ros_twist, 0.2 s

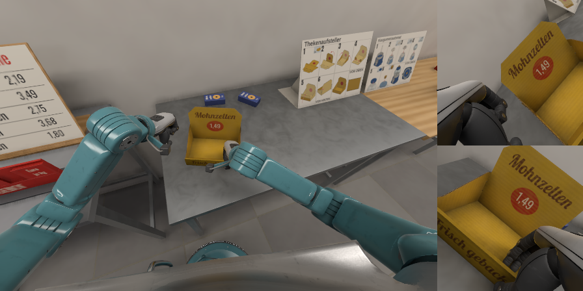R 441 -73 20, 3 12 -99, 99 -14 1, 26, tips 15 28 124, 21 68 125, 4 70 125. L 502 106 116, 16 -5 -99, -93 33 -16, 6, tips 16 -20 106, 20 -42 64, 6 -40 64. Base. Camera 164 -9 499, 60 -7 -80, -12 -99 0

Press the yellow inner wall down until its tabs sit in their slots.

right_twist: {linear: {x: -0.005, y: 0.001, z: -0.002}, angular: {x: 0.01, y: 0.00, z: -0.16}}
right_gripper: {position: 0.008}
right_thumb: {thumb_x: 0.000, thumb_y: 0.008, thumb_z: -0.001}
right_index: {index_x: 0.000, index_y: -0.007, index_z: 0.000}
right_middle: {middle_x: 0.000, middle_y: -0.009, middle_z: -0.004}
left_twist: {linear: {x: 0.004, y: 0.126, z: 0.042}, angular: {x: 0.03, y: 0.07, z: 0.07}}
left_gripper: {position: 0.006}
left_thumb: {thumb_x: 0.000, thumb_y: 0.000, thumb_z: 0.000}
left_index: {index_x: 0.000, index_y: 0.000, index_z: 0.000}
left_middle: {middle_x: 0.000, middle_y: 0.000, middle_z: 0.000}
cmd_vel: {linear: {x: 0.000, y: 0.000}, angular: {z: 0.00}}
